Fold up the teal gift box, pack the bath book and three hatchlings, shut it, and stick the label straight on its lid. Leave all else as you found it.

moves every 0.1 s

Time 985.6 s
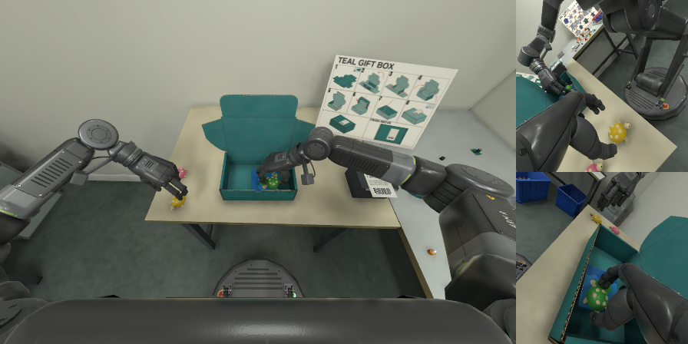C556 R515631330500600500402500520053t515513624i524581626m507581626r490540564l478540557e607579290 L432621312500600500404500529068t515495624i524412626m506412626r490460566l479461560e374580256 E500552

R501484500m499500500r500500502
R500475499
R500465499l501500501
R501457499
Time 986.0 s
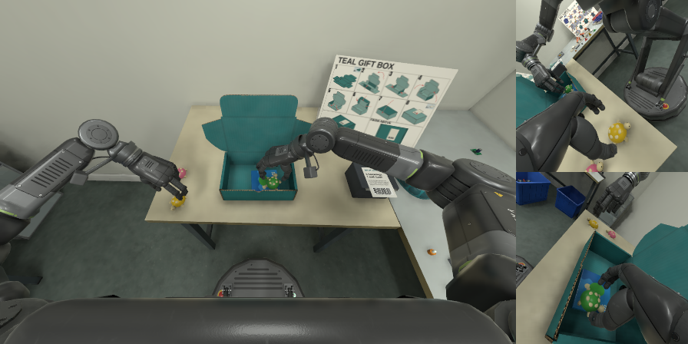C556 R515622330500600500402500520053t515512624i524581626m506581626r490540566l478540559e608576291 L432621312500600500404500529068t515495624i524412626m506412626r490460566l479461560e374580256 E500552

R509456499500502501500
R522461498500505503500
R537470496501508504500e532483475
R548483496502510505500e539487462
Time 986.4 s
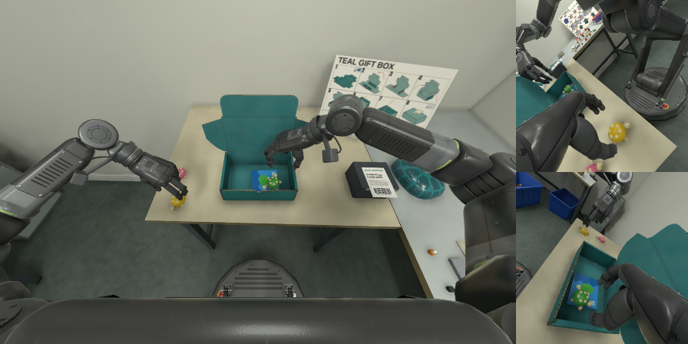C556 R523606329497600501404497526053t515512624i524581626m506581626r490540566l479540559e616568287 L432621312500600500404500529068t515495624i524412626m506412626r490460566l479461560e374580256 E500552

R553491496502511506500e540490453
R554493496502511507500
R554493496502512506500
R554494496502512506500
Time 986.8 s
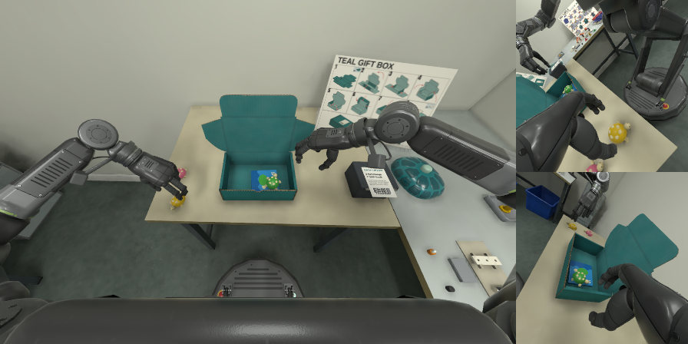C556 R544603328488599506410487541053t515512624i524581626m506581626r490540566l479540559e631564267 L432621313500600500404500529068t515495624i524412626m506412626r490460566l479461560e374580256 E500552

R542495497502509505500
R522497498501505502500
hold
hold
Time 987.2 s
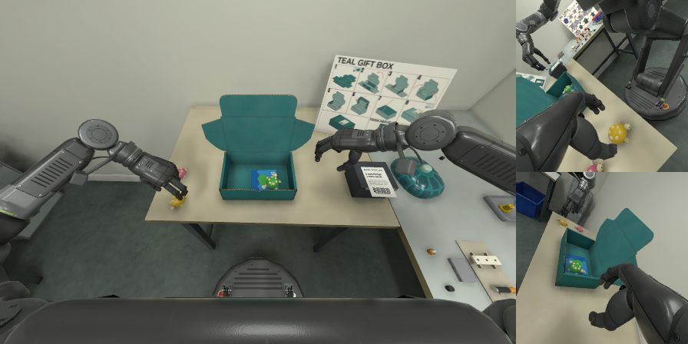C556 R555602328485598509414482549053t515512624i524581626m506581626r490540566l479540559e635561256 L432620313500600500404500529068t515495624i524412626m506412626r490460566l479461560e374580257 E500552

hold
hold
R501499500
L499506500500503500500
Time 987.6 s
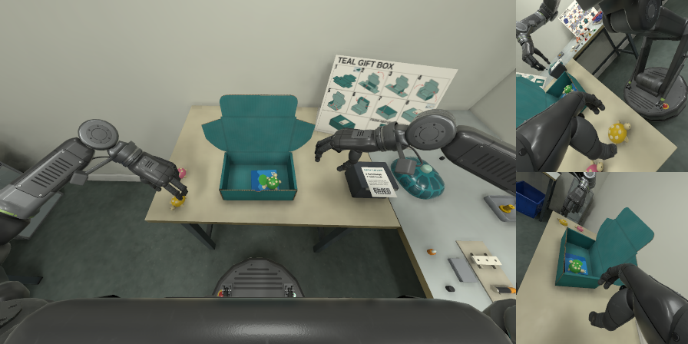C556 R555602328485599509414483549053t515512624i524581626m506581626r490540566l479540559e635561256 L432621313500600500404500529068t515495624i524412626m506412626r490460566l479461560e374580256 E500552

L496519503500509500500
L496528504500511500500
L497528502
L499523500500502501500
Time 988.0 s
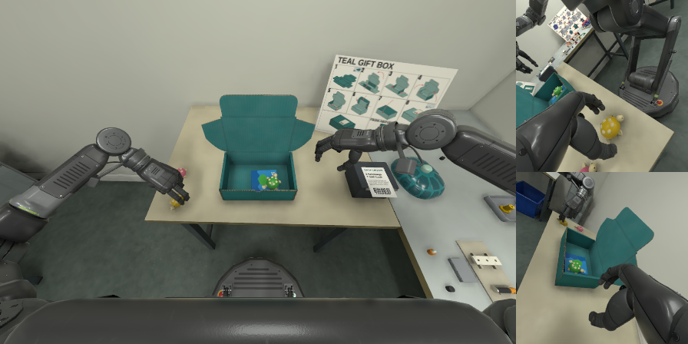C556 R555602328485599509414483549053t515512624i524581626m506581626r490540566l479540559e635561256 L430631314500600500408500539068t515495624i524412626m506412626r490460566l479461560e376585258 E500552

L500520499
L500513499
L500505500
L500500500
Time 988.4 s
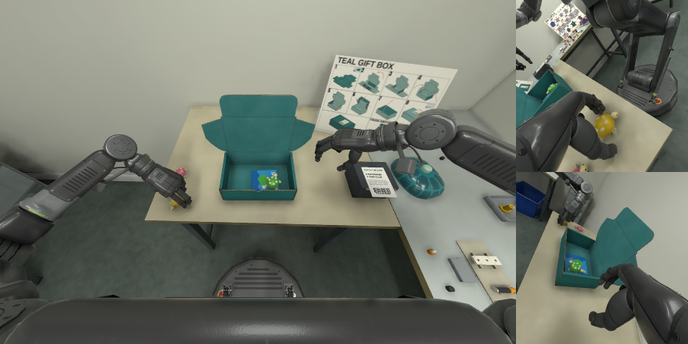C556 R555602328485599509414483549053t515512624i524581626m506581626r490540566l479540559e635561256 L431636314500600500408500539068t515495624i524412626m506412626r490460566l479461560e377587258 E500552

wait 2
Lt500495500i500505500m500506500
Lt500489500i500511500m500511500
Lt500489500i500511500m500512500
Lt500489500i500512500m500512500
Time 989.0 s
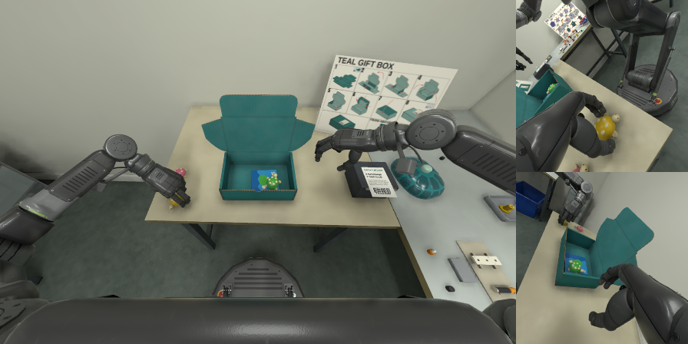C556 R555602328485599509414483549053t515512624i524581626m506581626r490540566l479540559e635561256 L430636314500600500408500539049t515486625i524422626m506422626r490460566l479461560e377587258 E500552

Lt500490500i500512500m500512500
Lt500503500i500500499m500506500
Lt500498499i499503499m500501499l500500499
Lt501491498i499504499m500502498r500500498l500500498
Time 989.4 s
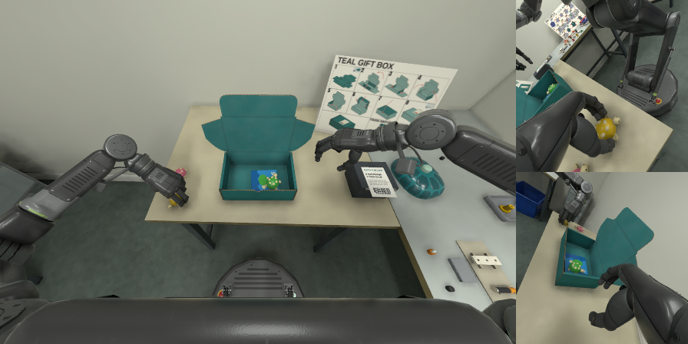C556 R555602328485599509414483549053t515512624i524581626m506581626r490540566l479540559e635561256 L430636314500600500408500539043t515485625i524426625m506430626r490460566l479461560e377587258 E500552

Lt501484497i499507499m500504498r500500497l501500497
Lt501484498i499508499m500506498r500500497
Lt501489499i499507499m500504499r500500497l501499497
Li500504500m500505499r500500497
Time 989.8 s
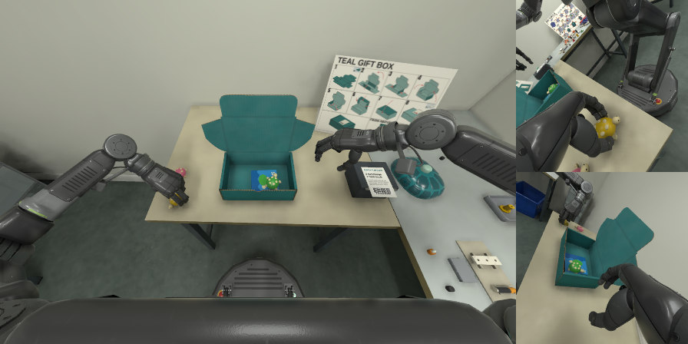C556 R555602328485599509414483549053t515512624i524581626m506581626r490540566l479540559e635561256 L430636314500600500408500539038t515482624i523428625m506429625r490460563l479461557e377586258 E500552

Lr500500497l500500498
Li500504499m500506498r500500497l500500498
hold
L500499500t501486498i499507499m500509498r500499498l500499498
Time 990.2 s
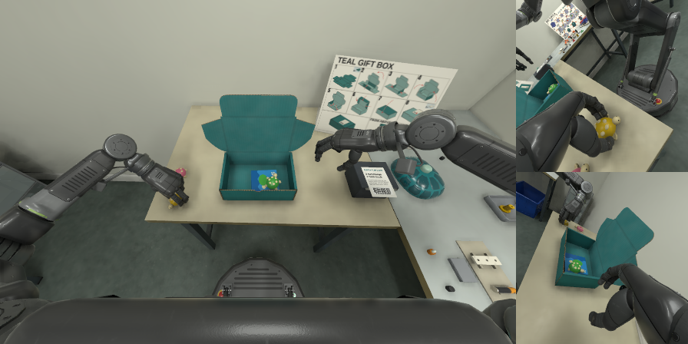C556 R555602328485599509414483549053t515512624i524581626m506581626r490540566l479540559e635561256 L430636314500600500408500539038t515482624i524428625m506429625r491460559l479460554e377587258 E500552

L500487500
L501473500t501485497r499499498e495488503
L504462501500499500500t500484497i500506499m499511496l500499499
L509460503500497500500
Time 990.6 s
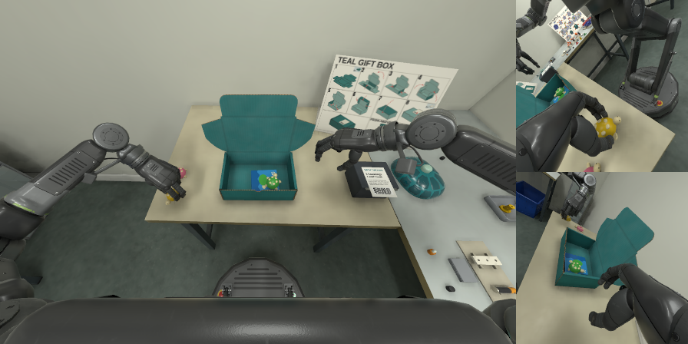C556 R555601328485599509414483549053t515512624i524581626m506581626r490540566l479540559e635561256 L432624314500600500408500538035t515480624i524432625m506429626r490459557l478459552e376583259 E500552

L522462507500493500500m500512496r500499499l500499499
L536466511500489500500
L545472515500485500500
L550478517500483499500i499504499r500498499
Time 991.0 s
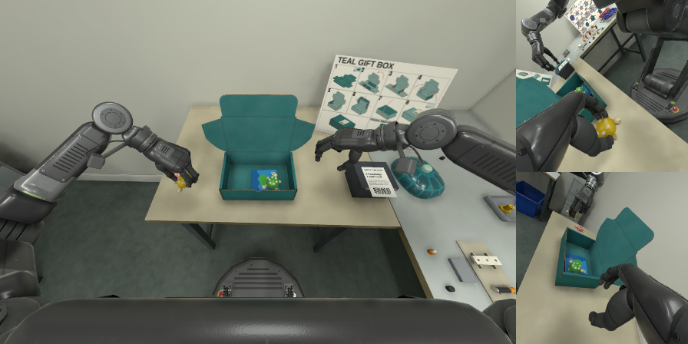C556 R555602328485599509414483549053t515512624i524581626m506581626r490540566l479540559e635561256 L446611319499600500402499522035t515481624i524432625m507429626r490458557l478458551e380583267 E500552

L552487518500483499500
L554494518500483500500
L554499517500482500500
L554502517501482499500
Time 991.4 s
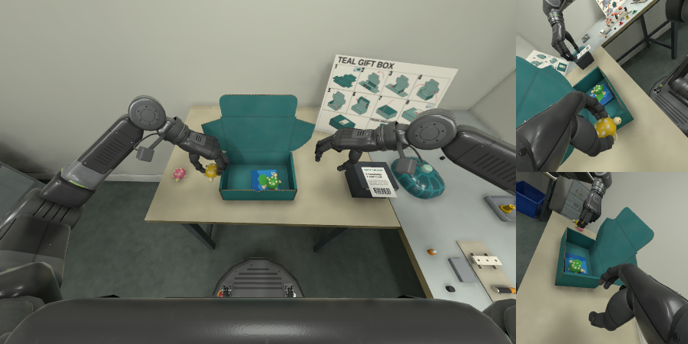C556 R555602328485599509414483549053t515512624i524581626m506581626r490540566l479540559e635561256 L469609326500600499400500497035t515481624i524432625m507429626r490457556l478458551e390587279 E500552

L554504518501482499500
L550505517501483500500
L531503511501489500500
L512502503
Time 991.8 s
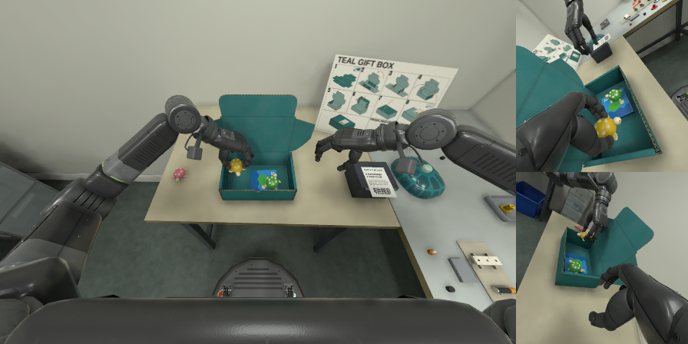C556 R555602328485599509414483549053t515512624i524581626m506581626r490540566l479540559e635561255 L485611332500600499402499479035t515481624i524432625m507429626r490457556l478458551e402591288 E500552

hold
hold
hold
hold
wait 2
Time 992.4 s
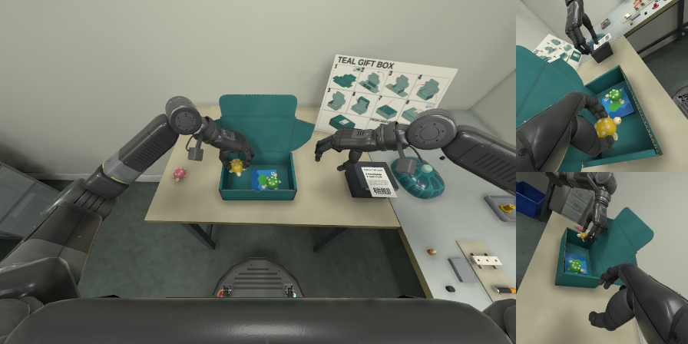C556 R555602328485599509414483549053t515512624i524581626m506581626r490540566l479540559e635561256 L485611332500600500402500478035t515481624i524432625m507429626r490457556l478458551e403591288 E500552

L498499499
hold
hold
hold
L499515500
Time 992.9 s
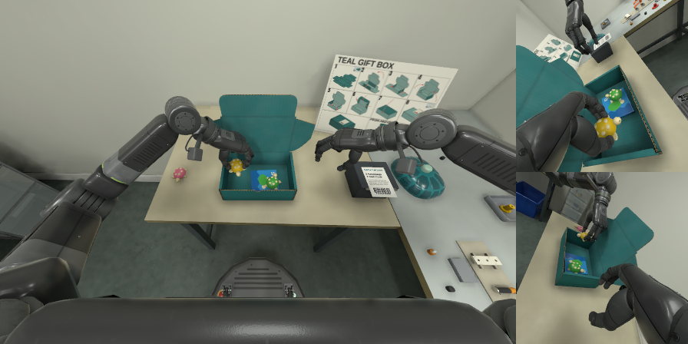C556 R555602328485599509414483549053t515512624i524581626m506581626r490540566l479540559e635561256 L485611332500600500402500479035t515481624i524432625m507429626r490457556l478458551e402591288 E500552

L499530500
L499540499
L499536499
L499532499
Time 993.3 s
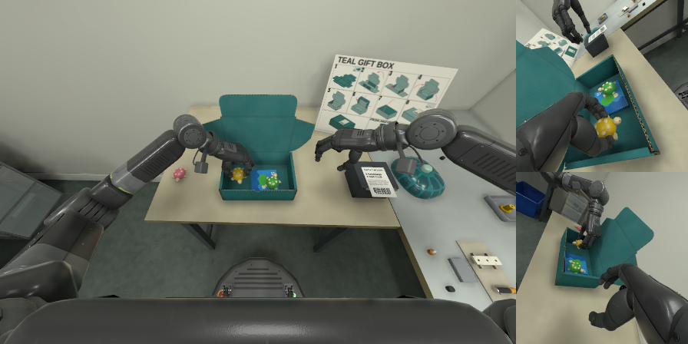C556 R555602328485599509414483549053t515512624i524581626m506581626r490540566l479540559e635561256 L485625332500600500402500479035t515481624i524432625m507429626r490457556l478458551e402597283 E500552

L499525499
L500519499
L500514499t499485497i500503499
L499508500
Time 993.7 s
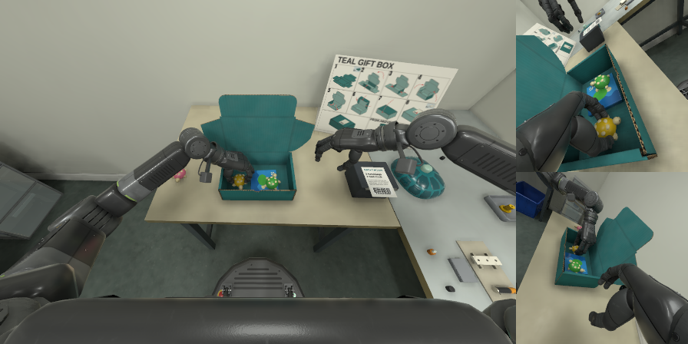C556 R555602328485599509414483549053t515512624i524581626m506581626r490540566l479540559e635561256 L485634332500600500402500478035t515481624i524432625m507429626r490457556l478458551e403600281 E500552

L499503499
hold
hold
Lt500492499i500501500m499506498
Lt500499500i500500501m500500501
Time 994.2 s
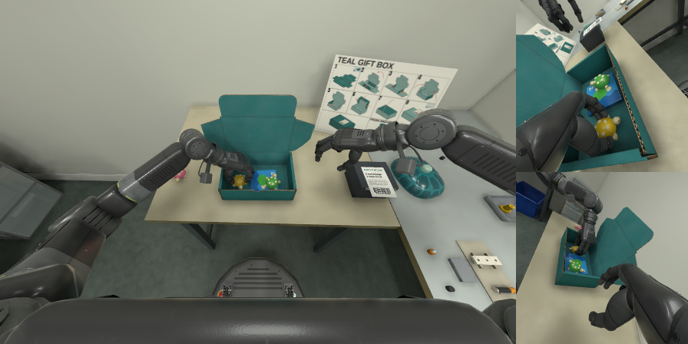C556 R555602328485599509414483549053t515512624i524581626m506581626r490540566l479540559e635561256 L485634332500600500402500478035t515481624i524433624m506429626r490457556l478458551e403600281 E500552

Lt500501500i500499500m500499500
Lt500501500i500498500m500498500
Lt500502500i500496500m500498499
Lt500502500i500495501m500497500
Lt500508499i500487501m500489499r500502503l500502502
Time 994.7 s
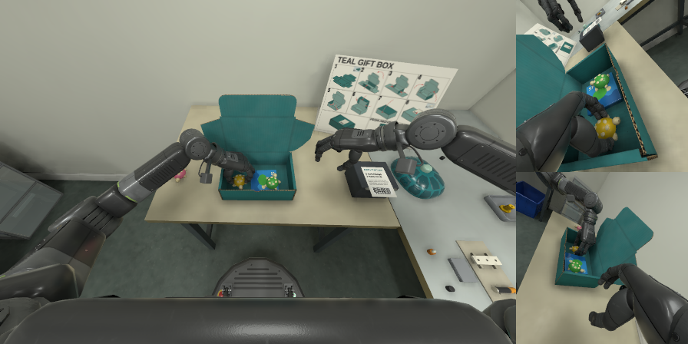C556 R555602328485599509414483549053t515512624i524581626m506581626r490540566l479540559e635561256 L485634332500600500402500479040t514484625i524431624m506426626r490457556l478458551e403600281 E500552

Li500484501m500488499r500503504l501502503
Lt501508499i500482501m500494499r500502507l501502506
Li500496500
L499495499t501503500i500502500r500500504l500500503
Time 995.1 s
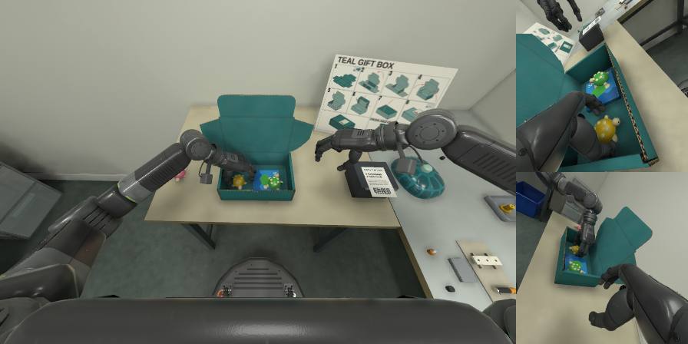C556 R555602328485599509414483549053t515512624i524581626m506581626r490540566l479540559e635561256 L485635332500600500402500479060t515491624i524416625m506417625r490460563l479461557e403600280 E500552

L499489499i500504500m500501500l500500502
L499479500t500500501r500500502l500500502
L499469500t500497500m500501500
L498459500t500495500
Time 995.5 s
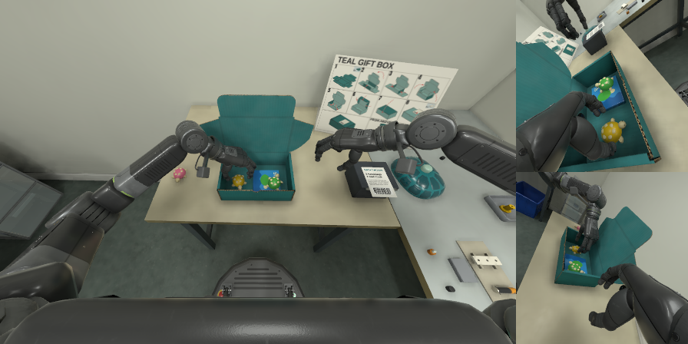C556 R555602328485599509414483549053t515512624i524581626m506581626r490540566l479540559e635561256 L485626332500600500402500478057t516491624i524419625m506418625r490460565l479461559e403598282 E500552

L495451500
L482459502500501500500
L464478504500503500500
L449496506499504500500
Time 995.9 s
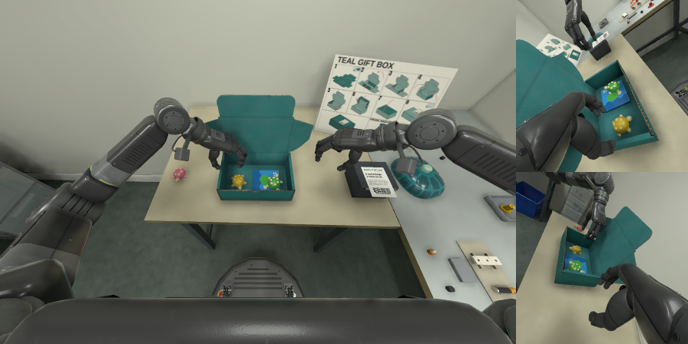C556 R555602328485598509414483549053t515512624i524581626m506581626r490540566l479540559e635561256 L475612333500600500402500481054t516488624i524419625m506418625r490460566l479461559e398591284 E500552

L442505507499504500500
L442508507500504500500
L442509507500504500500
L443509507500504500500
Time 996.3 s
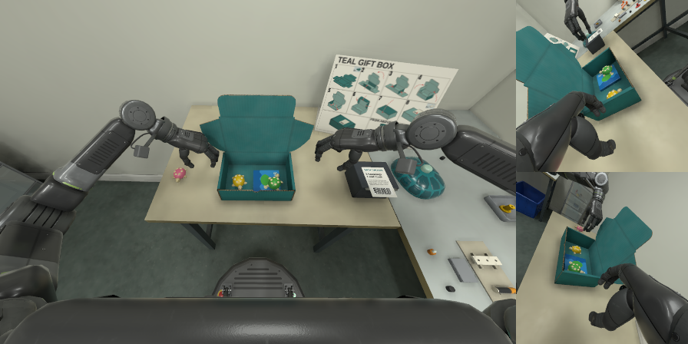C556 R555602328485599509414483549053t515512624i524581626m506581626r490540566l479540559e635561256 L452616337500600500401500487054t516488624i524419625m506418625r490460566l479461559e388587275 E500552

L444510507500505500500
L443510508500505500500
L443509508500504501500e489489491
L456506505500503501500
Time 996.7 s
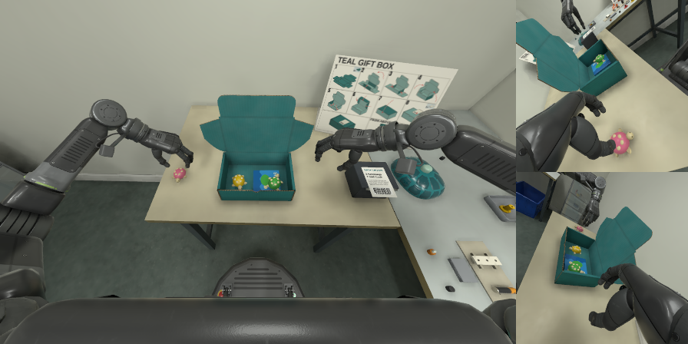C556 R555602328485599509414483549053t515512624i524581626m506581626r490540566l479540559e635561256 L429620340500600500400500493054t516488624i524419625m506418625r490460566l479461559e382584270 E500552

L478503502
L495501500
hold
hold
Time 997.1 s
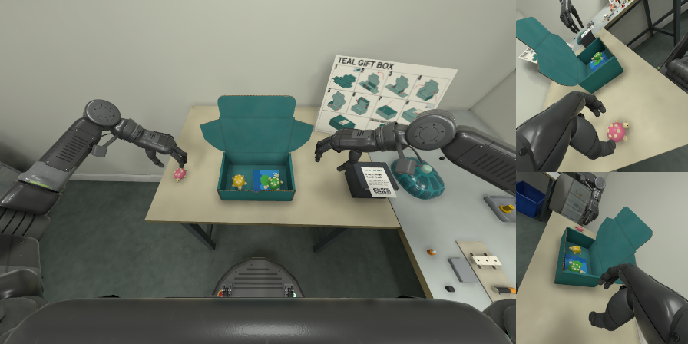C556 R555602328485599509414483549053t515512624i524581626m506581626r490540566l479540559e635561256 L426621340500600500400500494054t516488624i524419625m506418625r490460566l479461559e381583269 E500552

hold
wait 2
L501499500
hold
hold
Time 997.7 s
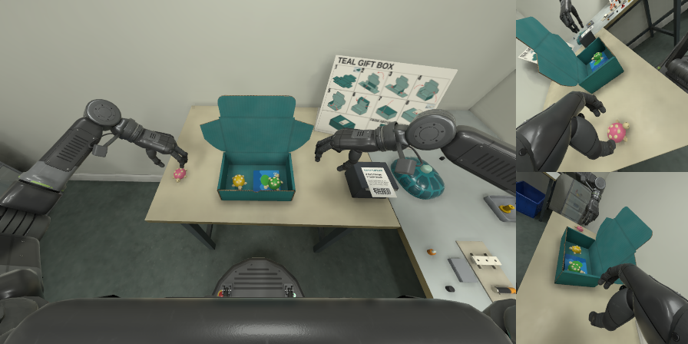C556 R555602328485599509414483549053t515512624i524581626m506581626r490540566l479540559e635561256 L426621340500600500400500494054t516488624i524419625m506418625r490460566l479461559e381583270 E500552

hold
L500501499500508500500t499505500i500494500m500494500
L499504500500515500500t499506500i500493500
L500506501500519500500
